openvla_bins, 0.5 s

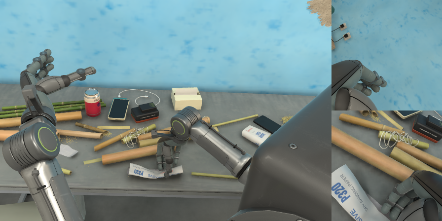R -4 211 1128, -7 96 27, -30 -28 91, 37, tips 19 29 147, 25 84 148, 5 83 147, -15 83 144, -33 85 130. L -233 -111 750, 51 -59 63, 86 33 -39, 114, tips 18 13 147, 25 -124 148, 5 -124 149, -15 -125 145, -33 -123 122. Camera 1641, 5 -82 -57

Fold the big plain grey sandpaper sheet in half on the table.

127 128 131 141 126 131 72 128 130 128 128 125 128 128 126 128 128 126 128 128 126 128 128 128 128 128 128 128 255 128 128 128 128 128 128 128 128 128 128 128 128 128 128 128
